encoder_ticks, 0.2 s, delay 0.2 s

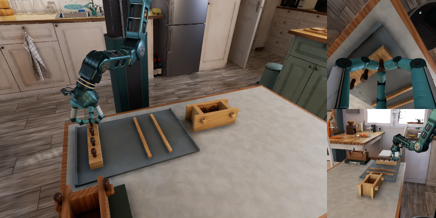R joints 60 17 87 -20 -68 -150, 278 -415 64, 0 -1 -100, -2 100 -1, 12, tips 0 -15 135, 13 7 136, -11 7 136. Torso joints 729. Base. Camera 898 -567 534, -62 53 -57, 64 77 2
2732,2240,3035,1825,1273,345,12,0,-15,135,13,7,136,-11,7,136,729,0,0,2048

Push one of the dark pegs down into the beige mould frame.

2702,2207,3185,1834,1214,318,0,0,1,123,-10,-5,115,11,-6,114,729,0,0,2048
